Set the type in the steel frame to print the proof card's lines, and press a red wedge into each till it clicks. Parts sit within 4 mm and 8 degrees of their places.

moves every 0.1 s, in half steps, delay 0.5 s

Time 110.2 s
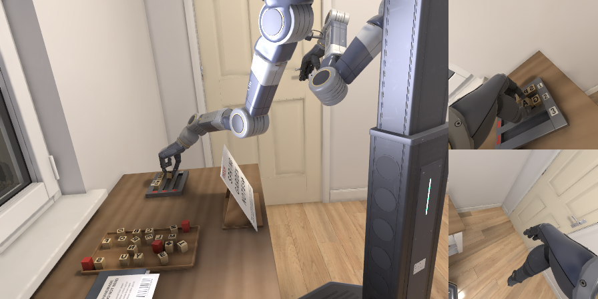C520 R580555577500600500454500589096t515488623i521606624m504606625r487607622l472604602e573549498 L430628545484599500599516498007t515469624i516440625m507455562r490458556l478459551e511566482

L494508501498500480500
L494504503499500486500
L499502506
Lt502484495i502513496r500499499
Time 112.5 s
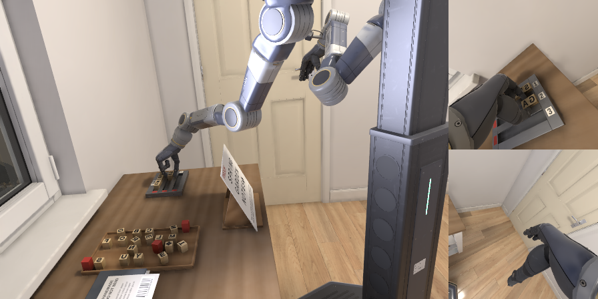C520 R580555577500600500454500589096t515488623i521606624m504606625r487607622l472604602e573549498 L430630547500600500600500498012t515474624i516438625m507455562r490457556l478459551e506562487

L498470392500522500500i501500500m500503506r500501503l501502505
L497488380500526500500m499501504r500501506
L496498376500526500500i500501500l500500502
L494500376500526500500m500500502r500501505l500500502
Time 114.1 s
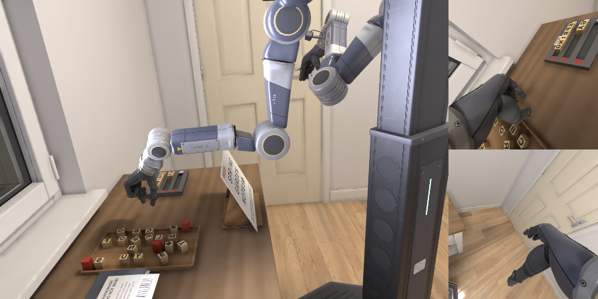C520 R580555577500600500454500589096t515488623i521606624m504606625r487607622l472604602e573549498 L425620467500600500583500444012t515473624i515433625m506457573r490460566l478461560e520573458

L503520490
hold
hold
L502498500
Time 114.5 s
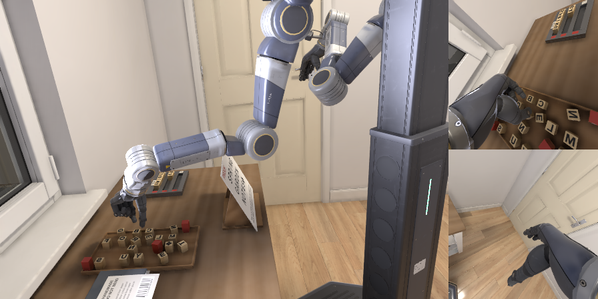C520 R580555576500600500454500589096t515488623i521606624m504606625r487607622l472604602e573549498 L424622446500600501573500432013t515473624i515433625m506456574r490460566l478461560e512571453

hold
L496500498500498500500
L492502499500496500500
L492502499500494500500
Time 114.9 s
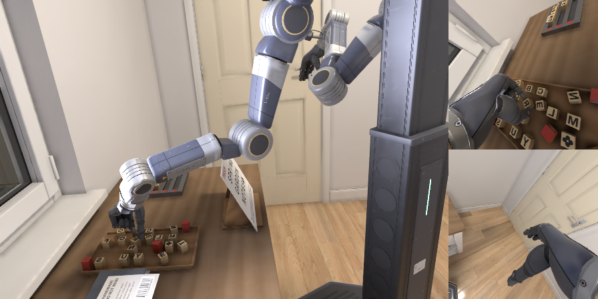C520 R580555577500600500454500589096t515488623i521606624m504606625r487607622l472604602e573549498 L424626442500600500570500429013t515473624i515433625m506456574r490460566l478461560e509570452

L492502501500494502500
L496504500
L500508500
L502510498
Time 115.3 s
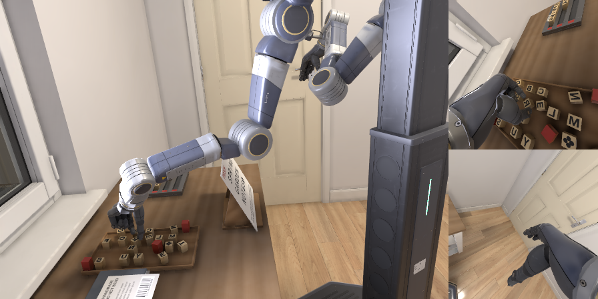C520 R580555576500600500454500589096t515488623i521606624m504606625r487607622l472604602e573549498 L423627442500600500571500429013t515473624i515433625m506456574r490460566l478461560e509569451

L502510498
L502510500500500500500
L502508500
L502504500
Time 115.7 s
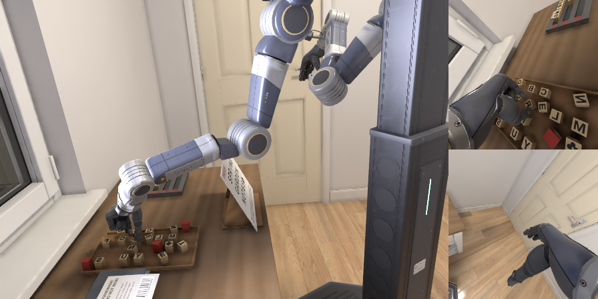C520 R580555577500600500454500589096t515488623i521606624m504606625r487607622l472604602e573549498 L422628442500600500573500432013t515473624i515433625m506456574r490460566l478461560e508569452

hold
hold
Lt500498500i500502500
Lt500496500i500504500
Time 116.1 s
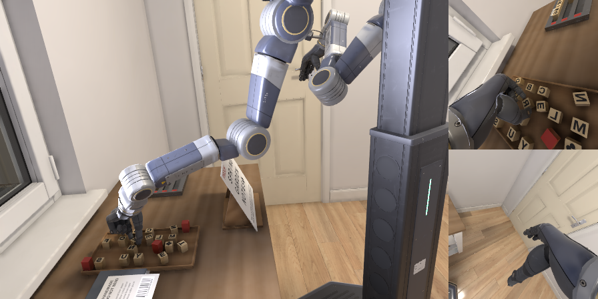C520 R580555577500600500454500589096t515488623i521606624m504606625r487607622l472604602e573549498 L422631442500600500573500432013t515473624i515433625m506456574r490460566l478461560e508569451

Lt500496500i500504500
Lt500496500i500505500
Lt500499499i500502499
Lt500495498i501506498m500500498r500500499l500500498
Lt501490497i502510497m500500497r500500497l501500497
Lt501489497m500500497
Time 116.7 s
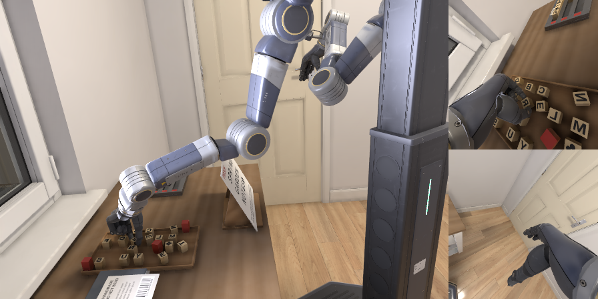C520 R580555577500600500454500589096t515488623i521606624m504606625r487607622l472604602e573549498 L422631442500600500573500432010t515471624i515435625m506456574r490460566l478461560e508569451

Lm500500497r500500497l501499497
L504482500i501510497m500500497r500500497
L504464500500496500500m500500497l500500498
L502460500500472500500m500500497r500500497l500500498
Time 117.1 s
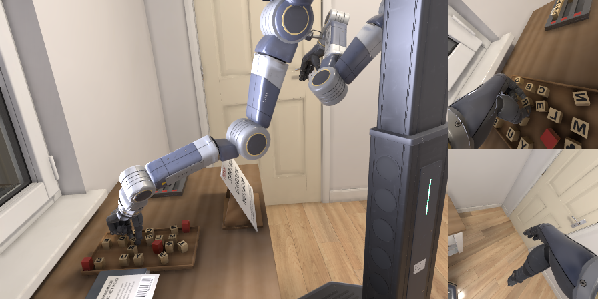C520 R580555577500600500454500589096t515488623i521606624m504606625r487607622l472604602e573549498 L422631442500600500573500432007t515469624i516438625m506456573r490460565l478461559e508569451

L502470500500444500500
L504478500500426500500m500500497r500499497l500499498
L504482500500418500500
L504484500500418502500m500500497r499499498l500499498
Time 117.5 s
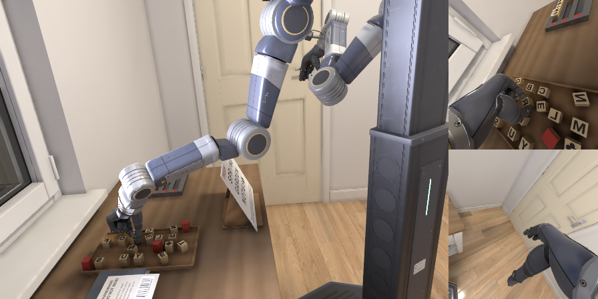C520 R580555577500600500454500589096t515488623i521606624m504606625r487607622l472604602e573549498 L422628442500600500574500432006t515469624i516438625m507456569r491460561l479460555e509569452

L504486500500420502500
L504494500500420500500
L504504500500420500500m500499499r500499499l500499499
L504512502500420500500
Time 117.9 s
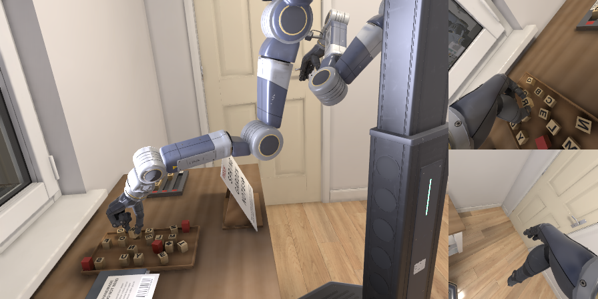C520 R580555577500600500454500589096t515488623i521606624m504606625r487607622l472604602e573549498 L422623442500600500595499469006t515469624i516438625m507456566r491459558l479460553e517572456

L504516500500418500500e477496508
L504524500500436500500
L502534498500468502500
L502534500500490500500
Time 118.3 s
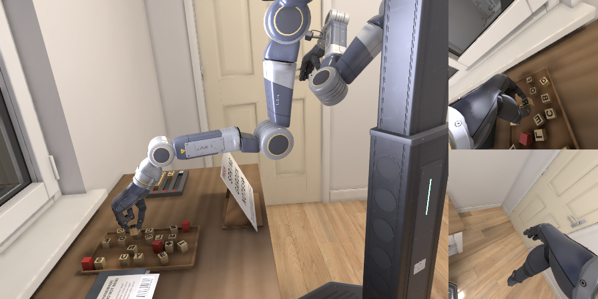C520 R580555577500600500454500589096t515488623i521606624m504606625r487607622l472604602e573549498 L423621442500600500596500529006t515468624i516438625m507456564r490459557l478459551e525574460

L502522500
L502512500
hold
L502502500
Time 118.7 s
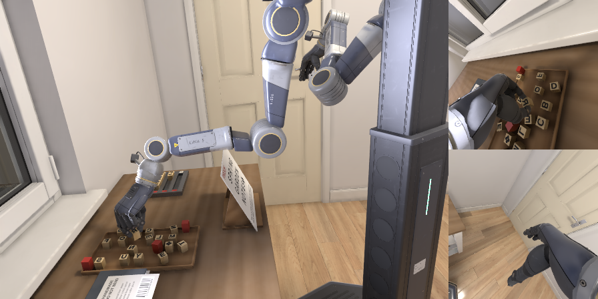C520 R580555577500600500454500589096t515488623i521606624m504606625r487607622l472604602e573549498 L423626442500600500570500572007t515468624i516438625m507455563r490458556l478458551e521573462

hold
hold
Li501509497r500499500
Lt501495499i501504499
